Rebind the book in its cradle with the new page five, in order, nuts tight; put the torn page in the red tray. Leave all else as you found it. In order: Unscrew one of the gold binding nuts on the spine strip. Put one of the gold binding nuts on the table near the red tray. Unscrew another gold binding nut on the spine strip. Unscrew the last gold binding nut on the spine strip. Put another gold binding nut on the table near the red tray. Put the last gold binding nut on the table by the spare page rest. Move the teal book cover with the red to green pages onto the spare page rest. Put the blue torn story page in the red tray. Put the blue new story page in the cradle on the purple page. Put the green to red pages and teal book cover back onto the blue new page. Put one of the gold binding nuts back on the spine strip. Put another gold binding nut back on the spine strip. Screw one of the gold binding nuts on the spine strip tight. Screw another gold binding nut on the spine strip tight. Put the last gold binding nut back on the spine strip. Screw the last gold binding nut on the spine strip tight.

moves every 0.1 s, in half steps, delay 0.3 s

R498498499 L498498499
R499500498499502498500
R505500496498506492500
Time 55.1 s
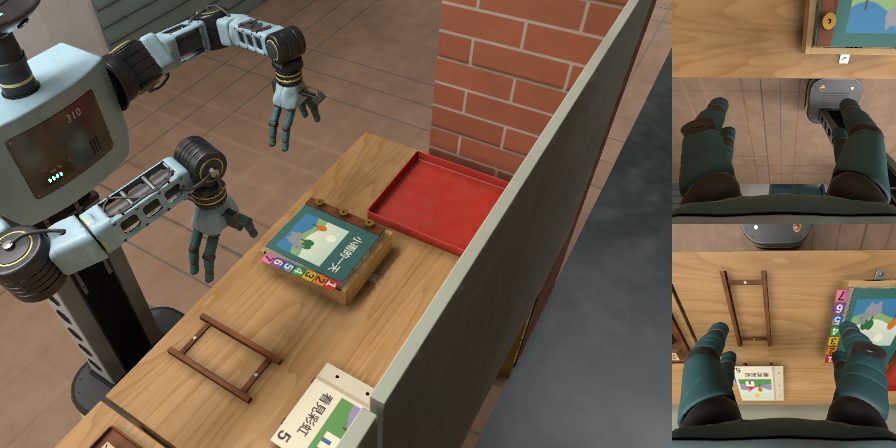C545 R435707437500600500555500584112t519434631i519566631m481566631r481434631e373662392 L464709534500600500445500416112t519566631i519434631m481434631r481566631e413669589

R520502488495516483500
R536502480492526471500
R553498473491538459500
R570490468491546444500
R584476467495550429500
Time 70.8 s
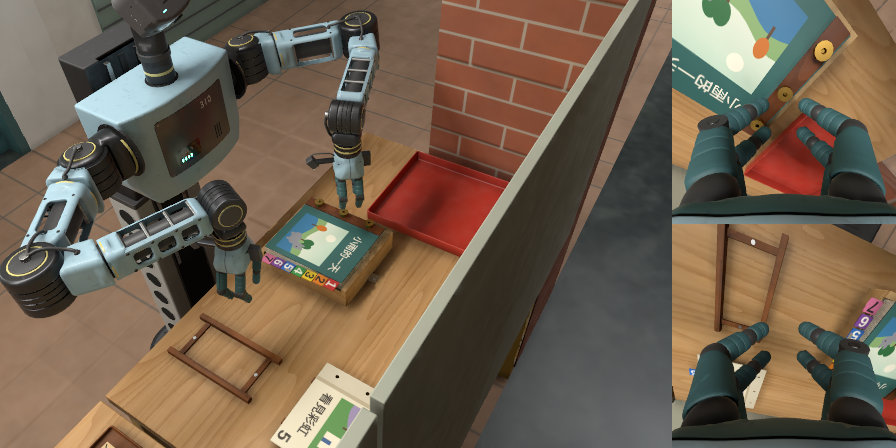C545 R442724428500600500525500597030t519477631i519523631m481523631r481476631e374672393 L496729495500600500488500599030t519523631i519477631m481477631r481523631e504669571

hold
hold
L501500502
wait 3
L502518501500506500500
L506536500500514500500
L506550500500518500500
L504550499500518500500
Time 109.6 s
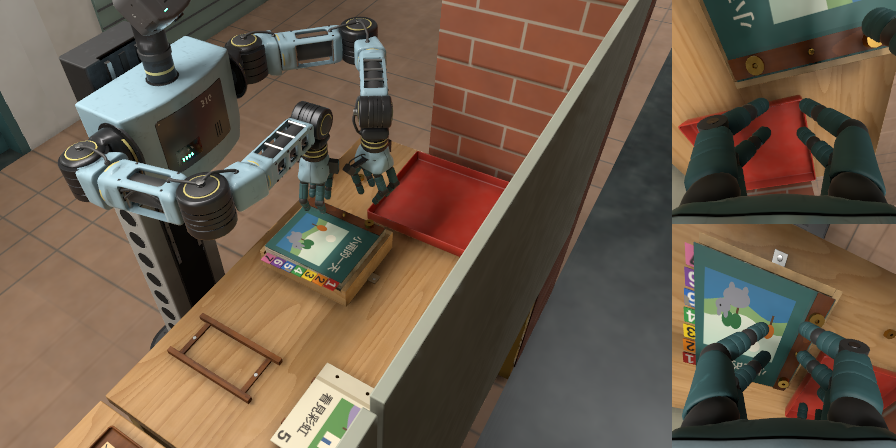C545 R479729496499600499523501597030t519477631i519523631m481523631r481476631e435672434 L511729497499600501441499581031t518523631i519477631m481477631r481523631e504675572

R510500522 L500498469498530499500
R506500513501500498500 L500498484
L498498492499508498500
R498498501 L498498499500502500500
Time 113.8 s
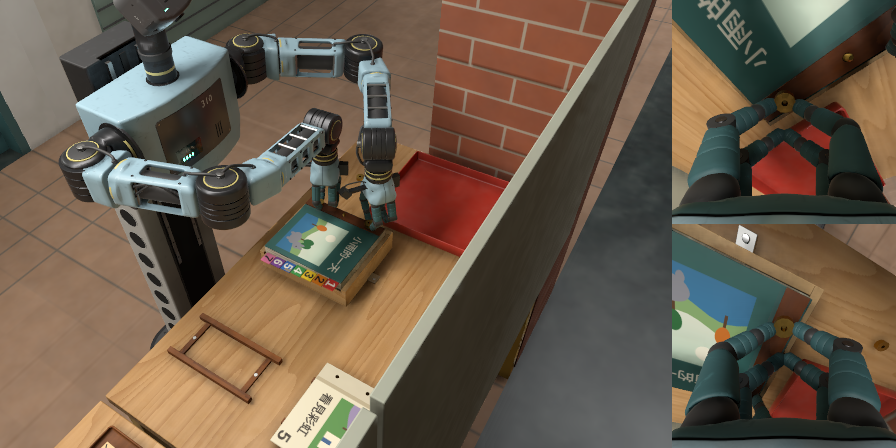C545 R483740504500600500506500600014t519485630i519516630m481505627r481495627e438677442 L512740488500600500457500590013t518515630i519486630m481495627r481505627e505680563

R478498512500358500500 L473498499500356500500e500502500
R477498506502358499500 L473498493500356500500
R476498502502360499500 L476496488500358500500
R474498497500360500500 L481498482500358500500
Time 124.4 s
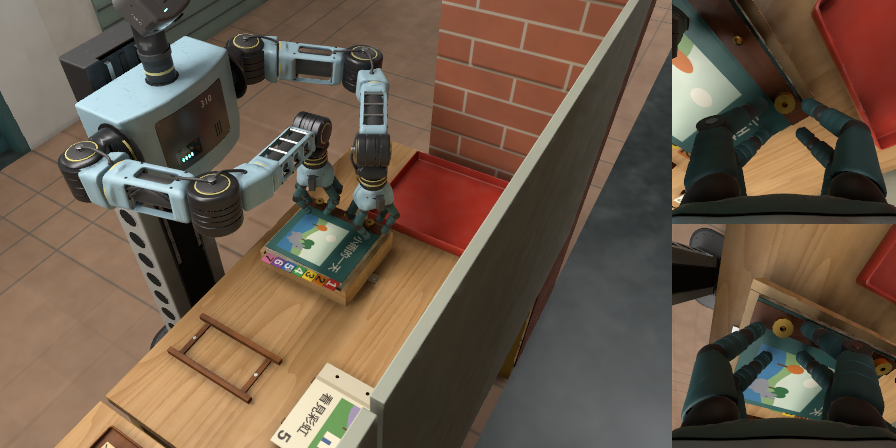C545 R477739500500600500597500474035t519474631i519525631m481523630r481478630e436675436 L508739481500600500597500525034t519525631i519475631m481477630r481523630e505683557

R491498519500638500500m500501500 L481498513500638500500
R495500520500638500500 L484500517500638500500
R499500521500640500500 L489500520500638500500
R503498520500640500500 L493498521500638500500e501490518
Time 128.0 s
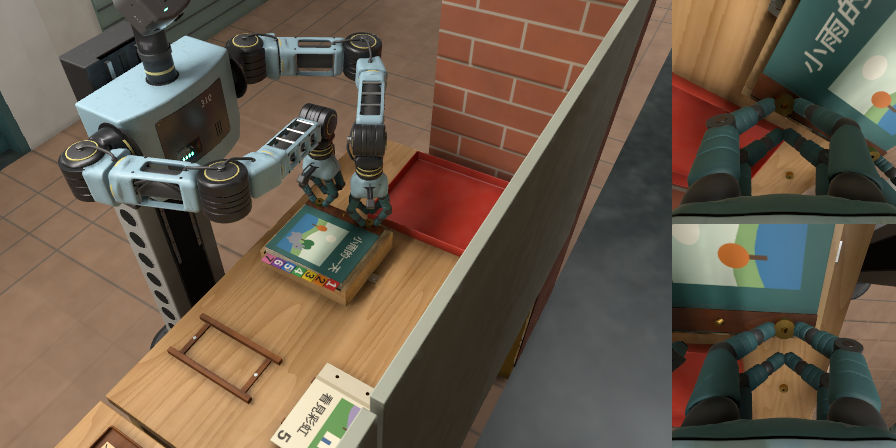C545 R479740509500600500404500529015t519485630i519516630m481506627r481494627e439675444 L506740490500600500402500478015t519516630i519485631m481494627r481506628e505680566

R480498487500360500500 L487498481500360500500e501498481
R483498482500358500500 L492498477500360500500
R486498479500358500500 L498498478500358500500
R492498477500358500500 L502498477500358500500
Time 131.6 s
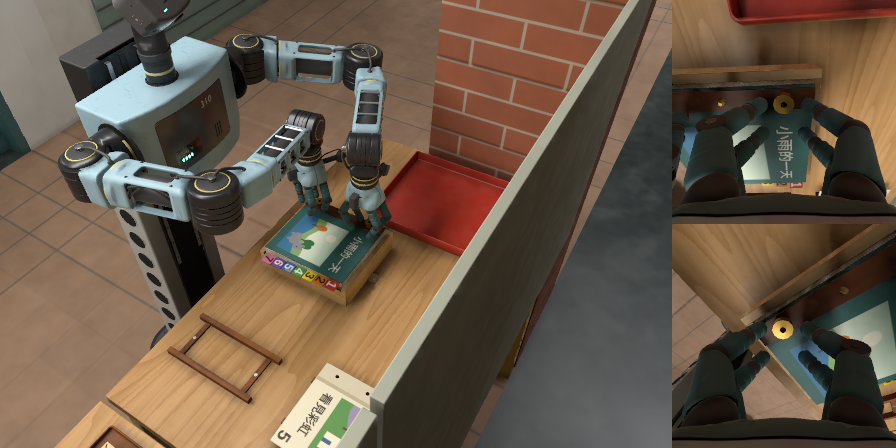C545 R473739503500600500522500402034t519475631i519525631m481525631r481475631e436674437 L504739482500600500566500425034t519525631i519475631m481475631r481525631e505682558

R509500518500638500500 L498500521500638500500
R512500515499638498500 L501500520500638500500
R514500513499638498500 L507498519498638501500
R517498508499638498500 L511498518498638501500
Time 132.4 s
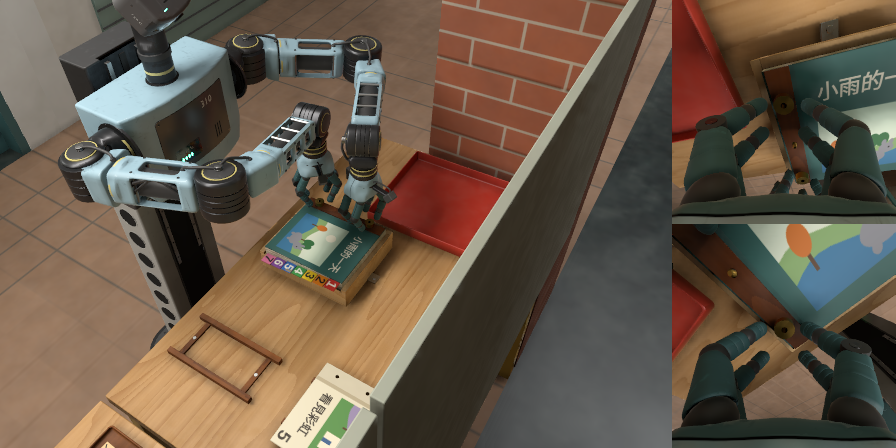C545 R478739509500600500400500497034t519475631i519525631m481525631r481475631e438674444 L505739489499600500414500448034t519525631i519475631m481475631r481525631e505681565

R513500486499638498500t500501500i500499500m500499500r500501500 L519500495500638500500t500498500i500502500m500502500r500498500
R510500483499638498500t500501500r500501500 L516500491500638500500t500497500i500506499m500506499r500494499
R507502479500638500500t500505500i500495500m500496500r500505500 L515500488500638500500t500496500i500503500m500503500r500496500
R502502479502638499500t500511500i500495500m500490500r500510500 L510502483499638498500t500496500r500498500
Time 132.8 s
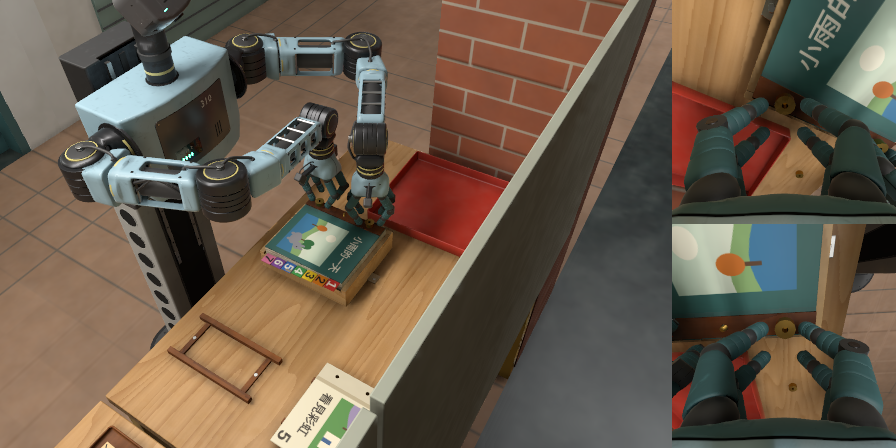C545 R481739507500600500426500567028t519477631i519521631m481522631r481477631e439675444 L508739490500600500402500522030t519524631i519477631m481477631r481522631e505680566

R498502478500630500500t500505500i500495500m500493500 L507502481499630498500t500496499i500506499m500505499r500494498
R496500485500590500500t500505500i500495500m500495500r500504500 L502500485500590500500t500496501i500503501m500503501r500496501
Rt500502500i500498500m500499500 L500498494500544500500t500496501i500503501m500503501r500496501
Rt500506498i500492497m500494498r500505498 Lt500501500i500498501m500503501r500497501
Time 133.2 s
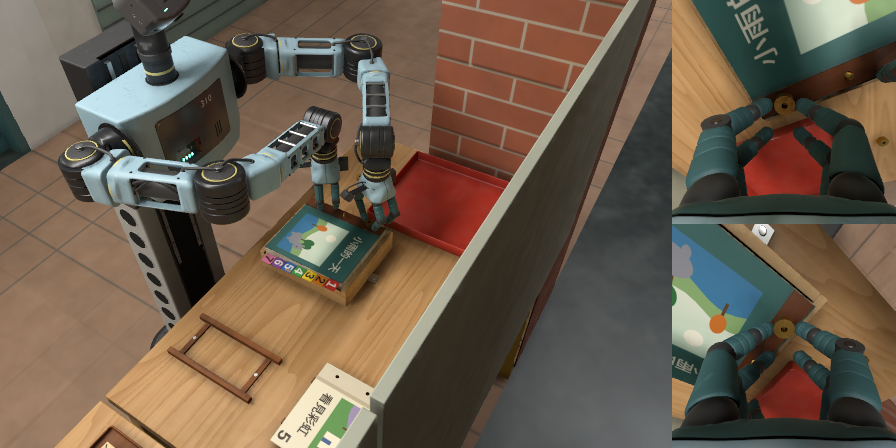C545 R482739504500600500504500600018t519484631i519518631m481517631r481483631e438674443 L511739487500600500454500589023t519519631i519481630m481480630r481519631e505679563

Rt500510496i500486494m500488495r500511495 Lm500504500r500497500
Ri500487495m500490496r500510496 L498500499t500495499i500504499m500503499r500497499
R496498501500492500500t500511495i500485494m500491496r500508496 L496500501500492500500t500490498i500511497m500508497r500492497
R498498507500452500500t500512495i500484493m500493496r500506497 L493498506500450500500t500487496i500517494m500512494r500487494
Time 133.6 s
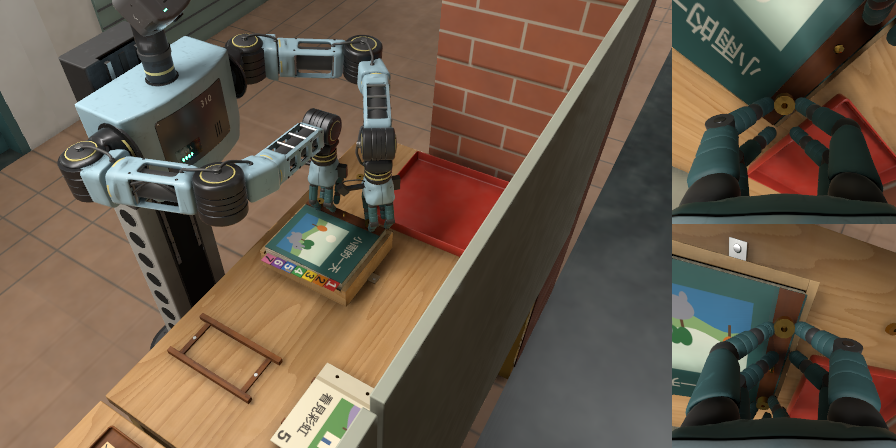C545 R482739502500600500532500595017t519484632i519517631m481512630r481488630e438674441 L512739486500600500482500598021t519519631i519482632m481484631r481514631e505679562

R498498515500404500500m500493497 L489498513500404500500m500511495
R495498520500372500500t500511496m500494497 L486498516500372500500t500488495i500517493m500508496r500491496
R491498521500362500500 L481498515500360500500i500516493e499500513
R487498520502360499500 L478498512500358500500e499500513
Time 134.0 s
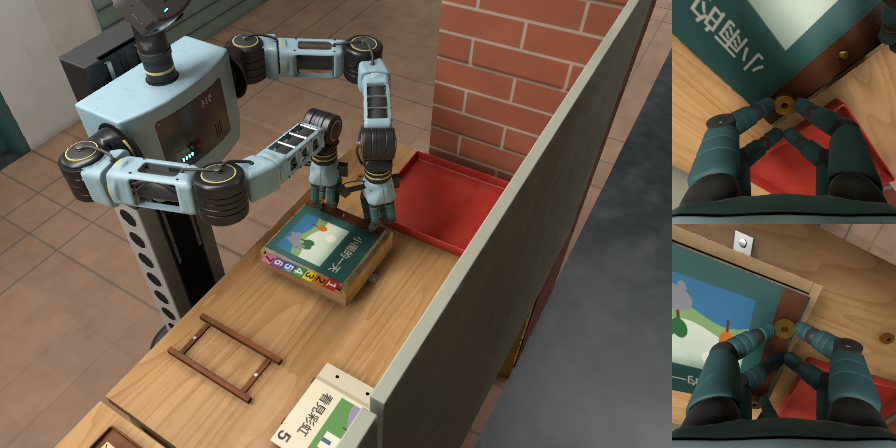C545 R482740503500600500515500599015t519485631i519517631m481506628r481494627e438674441 L512740487500600500465500594016t518517631i519484631m481493628r481506628e505680562

R482496517502358499500 L477498508500358500500r500494497e500498506
R478496512500358500500 L476498502500358500500
R475498509500358500500 L474498497501358502500
R476498502500360500500 L475496492501358502500
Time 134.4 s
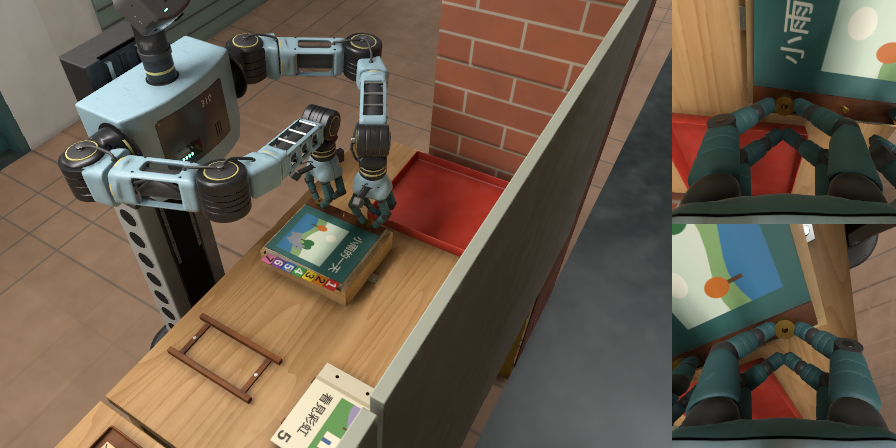C545 R481740508500600500426500568015t519485631i519517631m481506628r481494627e439675444 L508740490500600500403500523015t518516631i519484631m481493628r481505628e505680566

R475498499500360500500 L478498487501358502500
R475498492500360500500 L481498484502360499500
R478498487500358500500 L485498481502360499500
R481498482500358500500 L490498478500358500500
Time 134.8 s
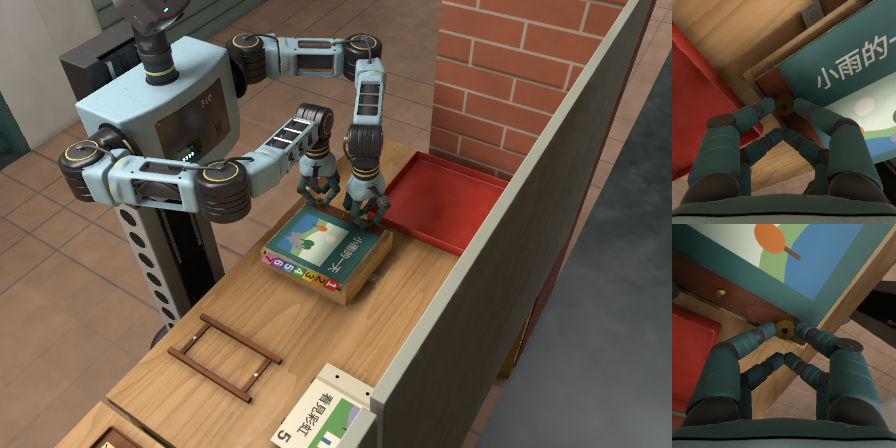C545 R477740509500600500400500496015t519485631i519517631m481506628r481494627e439675444 L505740489500600500415500447015t518516630i519484631m481493628r481505628e505680565

R484498479500358500500 L494498477500358500500e501500479
R490498478500360500500 L498498478500358500500
R493498475500360500500 L504498476500358500500
R499498475500360500500 L509498479500358500500
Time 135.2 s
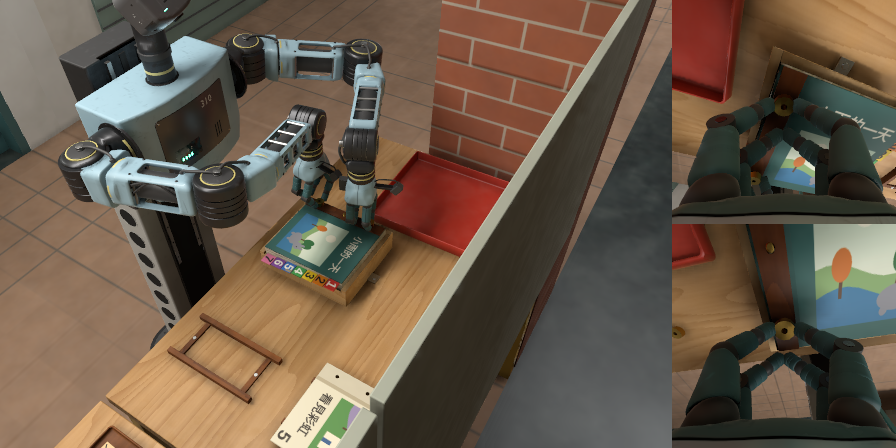C545 R474739507500600500441500419015t519485631i519516630m481506628r481494627e438675441 L503740486500600500488500401015t518516630i519484631m481493628r481505628e505682562

R504498476500358500500 L512498482500360500500
R508498477500358500500 L515496488500360500500
R513498480500360500500 L518498491500360500500
R519498485500360500500 L519498495502358499500
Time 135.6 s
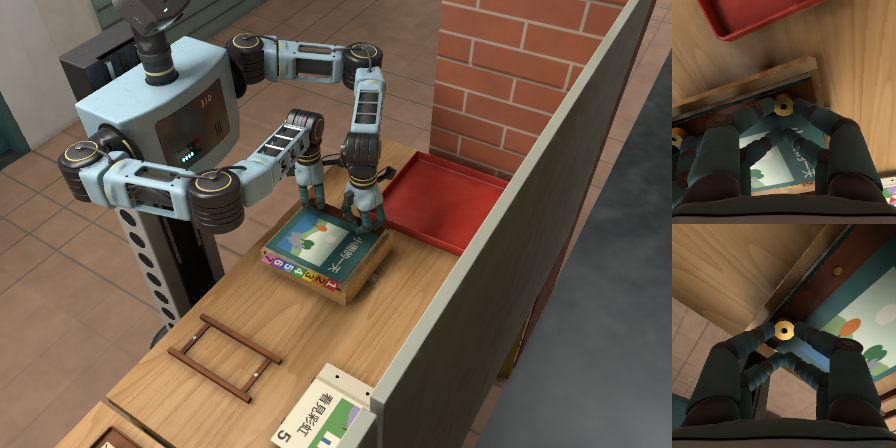C545 R473739503499600500526500403015t519485631i519516630m481506628r481494627e436675437 L504740482500600500570500429015t518515630i519484631m481493628r481505628e505682558

R520498488500360500500 L519498501502358499500
R521498494502360499500 L518498505500358500500
R522498498501360498500 L517498510500360500500e501496510
R522498504501358498500 L514496513500360500500e501498510
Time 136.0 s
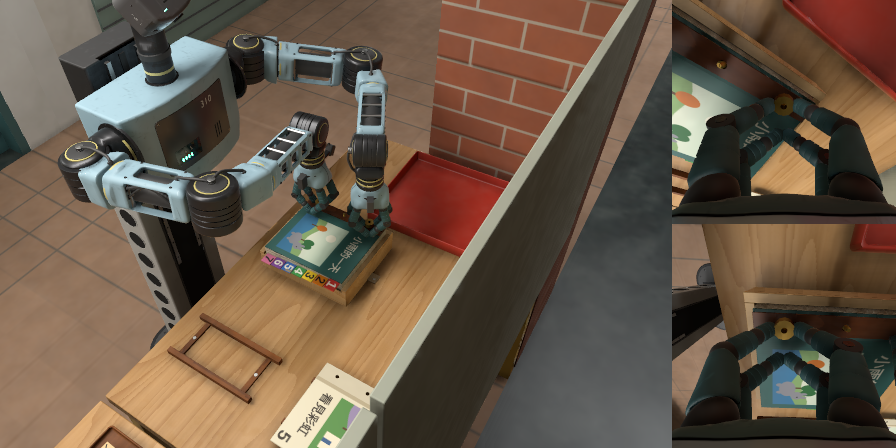C545 R476739500499600499592501460015t519485631i519516630m481506628r481494627e436675436 L508739481500600500600500510015t518515630i519484631m481493628r481505628e505684557

R519496507499366498500 L511496516500368500500
R512498507500408500500 L505498511500408500500
R505498503500456500500 L502498506500454500500
hold
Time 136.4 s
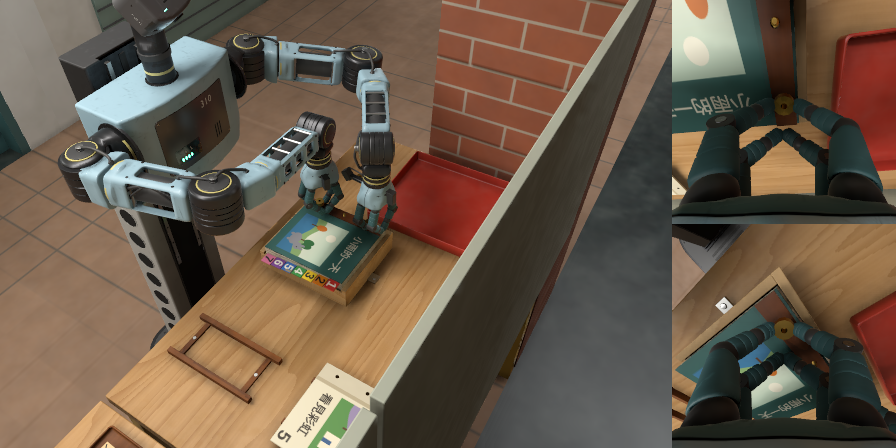C545 R480739500500600500583500555015t519485631i519516630m481506628r481494627e437675438 L511739483500600500546500589015t518515630i519484631m481493628r481505628e505684559

hold
hold
R499496498t500508497i500489496m500496498r500504498 L498496499t500492498i499513495m500505498r500495498
R499496498500506500500t500503499i500496499m500498499r500501499 L497496497500504500500t500497499i500504498m500502499r500498499
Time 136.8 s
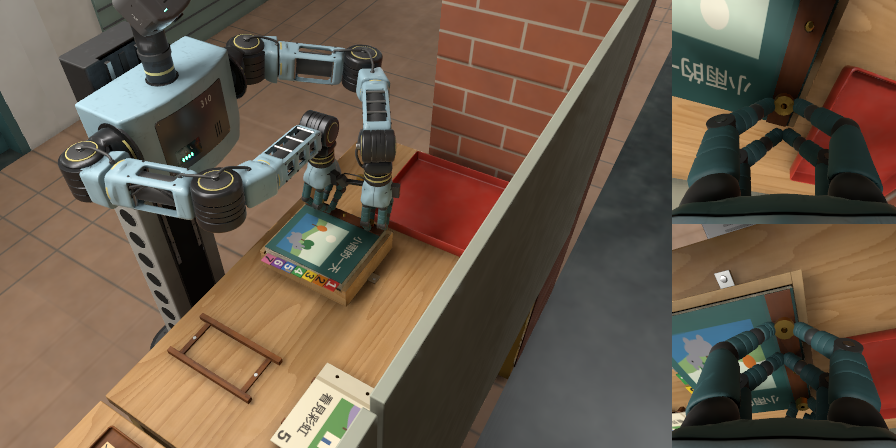C545 R481739501500600500571500571015t519485631i519516630m481506628r481494627e437676439 L512739484500600500528500596015t518515630i519484631m481493628r481505628e505685560

R497494497500516500500t500499500i500501500m500501500r500499500 L496494495500514500500t500501500i500499500m500499500r500501500
R495494495500532500500t500497500i500503500m500503500r500497500 L496494493500532500500t500503500i500497500m500497500r500503500
R488494493499570498500t500496500i500505500m500505501r500495501 L493494489500568500500t500504499i500495500m500495500r500505500
R481498493499606498500t500491499i500510500m500514502r500487502 L488496485500606500500t500509500i500491500m500488502r500515502
R478498494500628500500t500493500i500507501m500514503r500487503 L482498486499628498500i500493500m500487502r500515502
R476498496502636499500i500503500m500512502r500489502 L478498487499636498500t500503500i500496500m500489502r500513502
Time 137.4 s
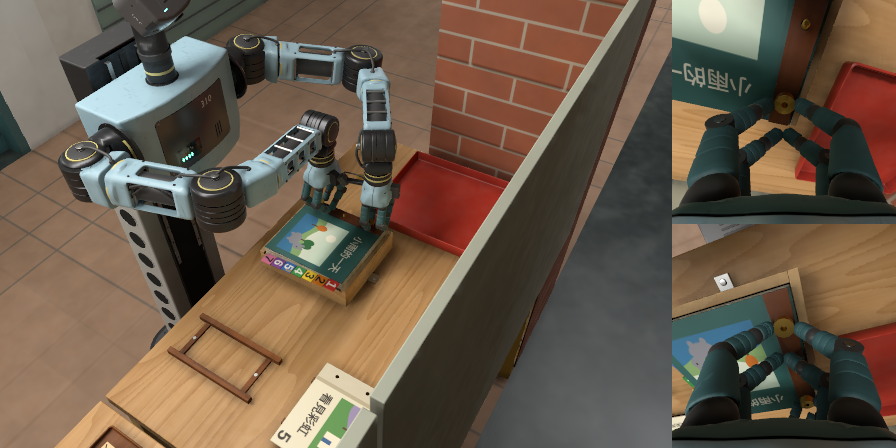C545 R481739500500600500580501560020t519482631i519519631m481508628r481491628e437675438 L512739483500600499540501592021t518519631i519482631m481491628r481507628e505684559

R476498502500638500500t500499500m500507501r500493501 L475500492499638498500
R475500507500638500500m500504501r500496501 L476500496500638500500t500499500m500496501r500504501
R478500512500638500500 L476500502500638500500
R481500515500638500500 L477498506500638500500e501490504
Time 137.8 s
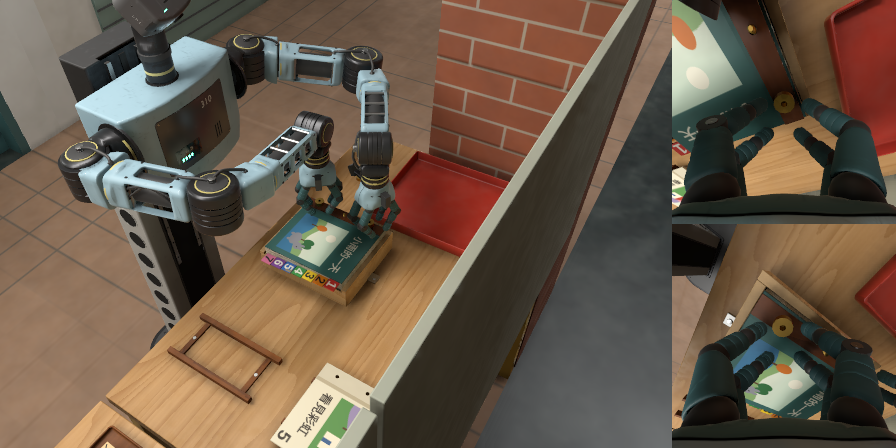C545 R478738499500600500600500496034t519475631i519525631m481521630r481479630e436675436 L509739481500600499589500545035t518526631i519475631m481479630r481521630e505684557

R486498518500638500500m500501500r500499500 L478498510499638498500
R489498520500638500500 L481498513499638498500r500501500
R493498521500638500500 L484498517500638500500
R499500521500638500500 L489498520500638500500
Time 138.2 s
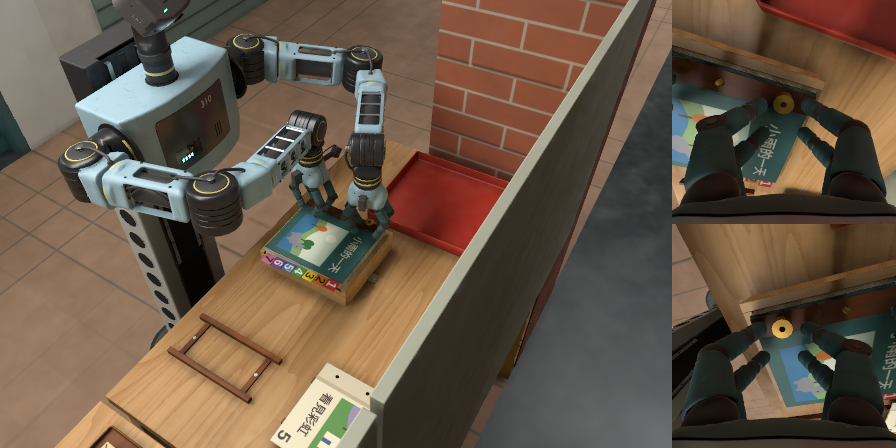C545 R474739501500600500561500421034t519475631i519525631m481524631r481476631e436674436 L505739481499600500592500460034t518525631i519475631m481476631r481524631e505683557

R503500520499638498500 L493498521500638500500
R507500519499640498500 L498500521500638500500
R512498515500640500500 L503500520500638500500
R516498512500638500500 L507498519500638500500
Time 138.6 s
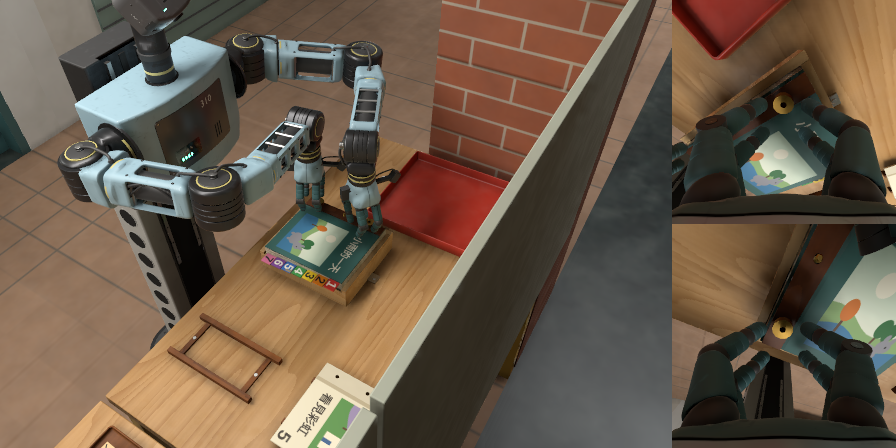C545 R473738505499600500478500402034t519475631i519525631m481525631r481475631e437674438 L503739484500600500528500404034t518525631i519475631m481475631r481525631e505682560

R517498508500638500500 L511498518500638500500e500488516
R518498504499638498500 L514498513500638500500
R518500497499638498500 L517498510499638498500
R519500493499638498500m500499500 L518498505498638499500
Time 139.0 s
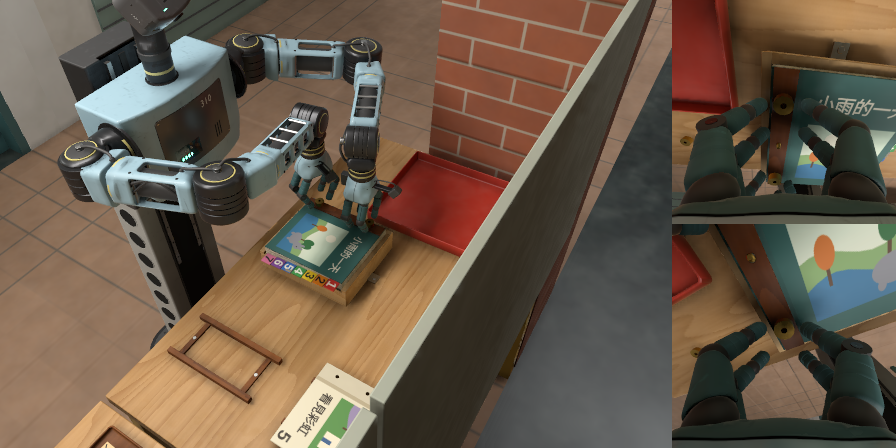C545 R476738508499600500411500455034t519475631i519525631m481525631r481475631e438674442 L503739488500600500444500417034t518525631i519475631m481475631r481525631e505681563

R518500489500638500500t500503499i500495499m500494499r500505499 L519500501500638500500t500497499i500506499m500505499r500495499
R515500486500638500500t500502500i500498500m500498500r500502500 L519500495500638500500t500498500i500502500m500501500r500498500
R510500483500638500500t500504500i500495499m500494499r500505499 L518500489500638500500t500497500i500506499m500505499r500495499
R507500479499638498500i500497501m500496501r500503501 L515502486499638498500t500497501i500504501m500503501r500497501
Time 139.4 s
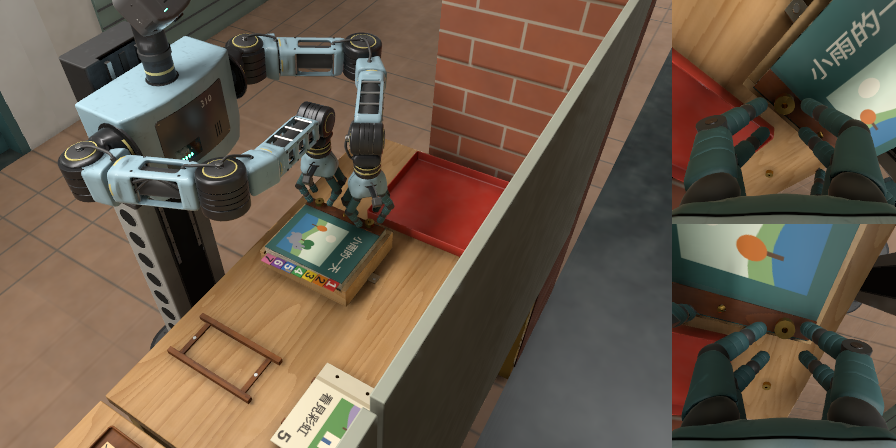C545 R480739508500600500408500540034t519475631i519525631m481525631r481475631e439673444 L507739490500600500401500489034t518525631i519475631m481475631r481525631e505680566

R502502477499638498500t500507500i500495500m500495500r500505500 L510502483499638498500t500494501i500505501m500505501r500495501
R498502478500630500500t500503499i500495499m500495499r500505499e496504485 L508502483499632498500t500496499i500505499m500505499r500495499
R496500485502590499500t500503500i500496500m500496500r500504500e496506485 L503500487500590500500t500496500i500504500m500503500r500496500
Rt500504500i500501500m500496500r500504500 L500498494500544500500t500499500i500505500m500504500r500495500
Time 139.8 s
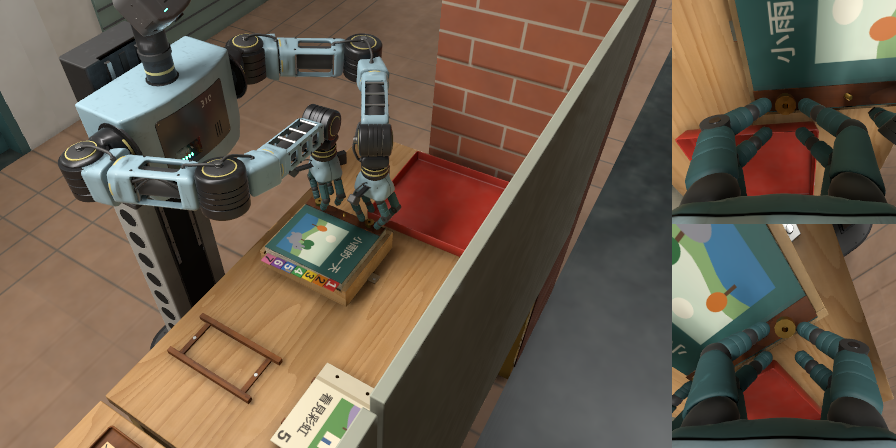C545 R482739505500600500472500596026t519478631i519521630m481520631r481479630e438673443 L510739488500600500428500569026t518522631i519480631m481479630r481521630e505680564

R497498497500512500500t500503501m500497501r500503501 Lt500501500i500500501
Rt500498500m500497500r500503500 Lm500504501r500496501
Rt500501499i500495499m500497499r500502499 Lt500496499i500506498m500502499r500498499
Rt500505498i500490497m500493497r500506497 Lt500492498i500512496m500507497r500492497
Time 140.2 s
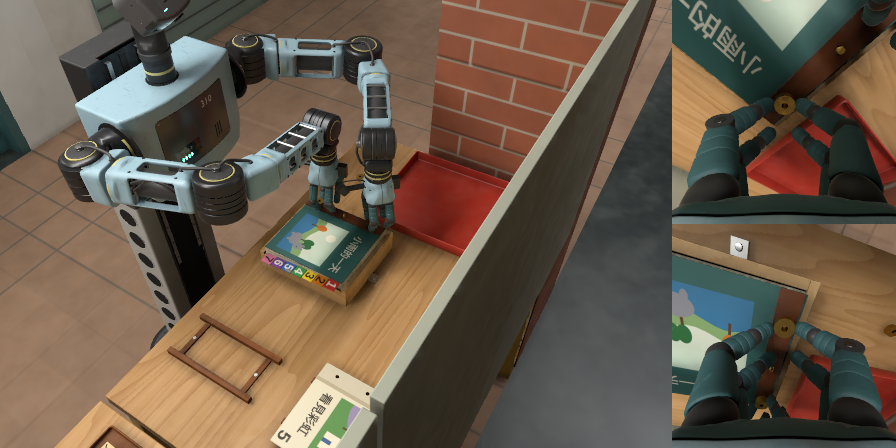C545 R482739502500600500532500595020t519483631i519519631m481515631r481484630e438673441 L512739486500600500481500598019t518519631i519483631m481484630r481516631e505680562

Ri500491498r500505498 Lt500488496i500518492m500512494r500487493
R497498505500472500500i500493498m500496498 L495498504500474500500i500517493r500489495
R497498511500426500500t500504499m500499500r500501500 L491498511500426500500t500491497i500516494m500506498r500495498
R496498518500386500500t500503499i500494498m500501500 L488498516500384500500t500493498i500512496m500501500r500499500e500496515
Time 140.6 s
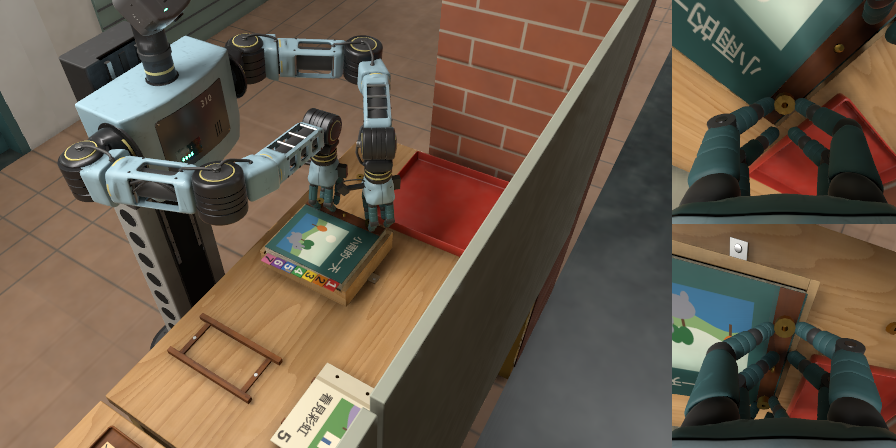C545 R482739502500600500532500595018t519484630i519518631m481511630r481488630e438673441 L512739486500600500482500598018t518518631i519484632m481488630r481511630e505680562

R491498521500366500500i500493498 L484498517500364500500t500494498i500510496m500499500r500501500
R487498520500360500500t500504499i500492498m500499500r500501500 L478498512500360500500i500512496m500501500r500499500
R484498517502358499500i500491497m500498499r500502499 L477498508500360500500t501493498i500513495m500502499r500498499
R481500515502358499500t500506498i500491497m500497499r500503499 L476498502501358502500m500503499r500497499
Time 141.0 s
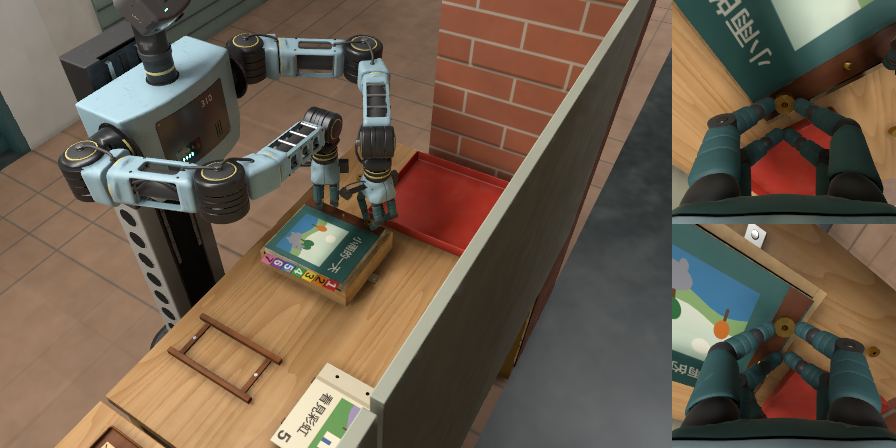C545 R483739504500600500495500600017t519485630i519518631m481507629r481491629e438674442 L511739488500600500447500585016t518517631i519484631m481493628r481506628e505680564

R478500510500358500500i500490497m500496499r500504499 L475498501501358502500
R477498506499358498500t500507498i500489496m500496498r500504498 L474498495501358502500t500492497
R475498501500358500500 L477498490502360499500
R476498494500358500500t500506498 L479498485502358499500e501500481
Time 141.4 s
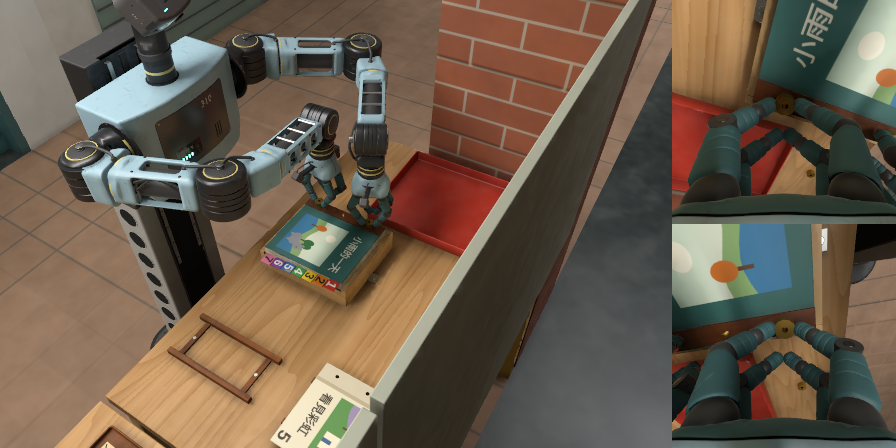C545 R480739508500600500419500559016t519485630i519517631m481507628r481492628e439674444 L508739490500600500401500512016t519517631i519485631m481492628r481506628e505680566

R477500490500360500500 L483498482500358500500
R479500485500360500500 L486498479500358500500
R483498482500360500500 L492498477500360500500
R488498478500358500500 L498498476500360500500
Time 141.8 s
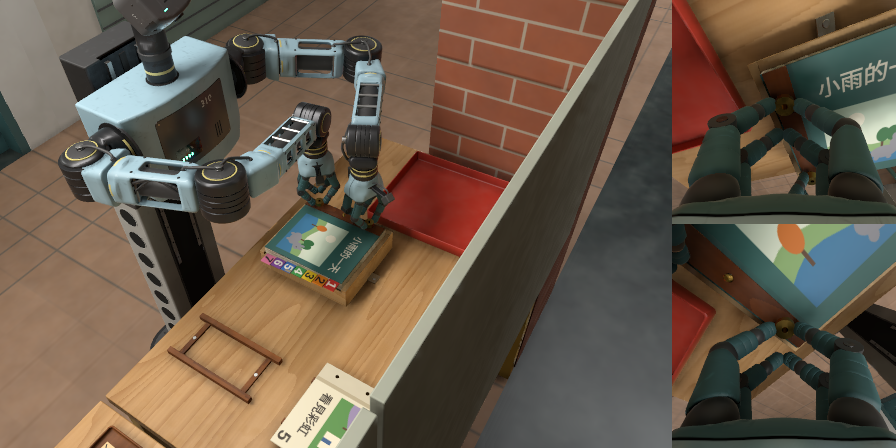C545 R476739508500600500407500463016t519485630i519517631m481506628r481493628e438674442 L504739488500600500437500422016t518516630i519485631m481493628r481506628e505681563

R491498475500358500500 L502498477500358500500
R497500474500358500500 L506498478500358500500
R501500475500360500500 L511498480500358500500
R506500478500360500500 L514498484500360500500e500498484
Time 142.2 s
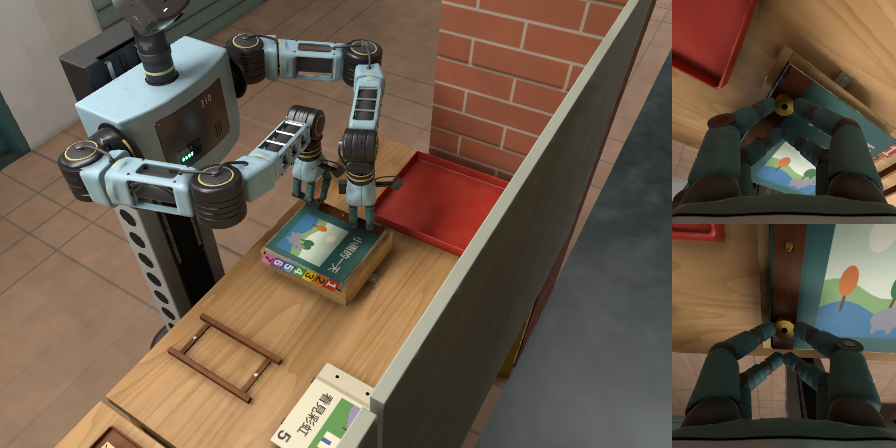C545 R473739506500600500460500408016t519485630i519517630m481506628r481493628e437674439 L502739485500600500510500400016t518516630i519484631m481493628r481506628e505682561

R511498478500360500500 L518498489500360500500
R516498481500358500500 L521498492500360500500
R519498487500358500500 L522498498500358500500
R521500492500360500500 L519498503502358499500t500494498m500502499r500498499
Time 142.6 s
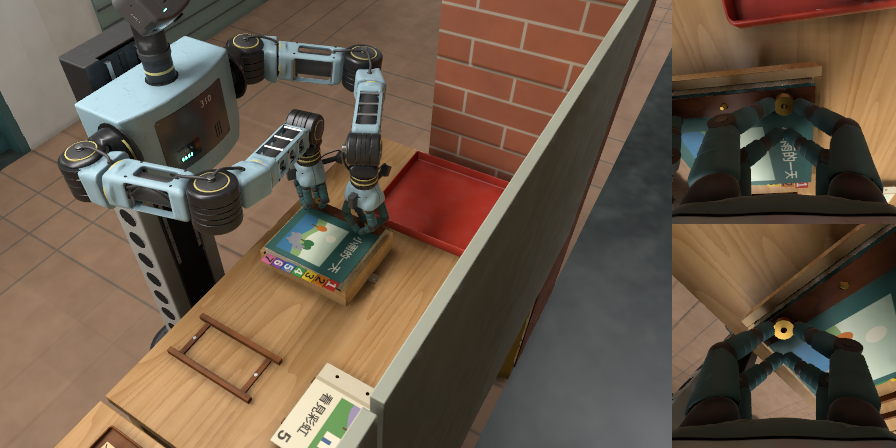C545 R473739502500600500547500412015t519484631i519516630m481506628r481493628e436674436 L504739481499600500584500446016t518516630i519484631m481493628r481506628e505683557

R522500496500360500500 L519498507502358499500
R521498501499360498500 L516500512502360499500
R521498507499358498500 L513500517500360500500
R515498508500386500500 L508496514500386500500
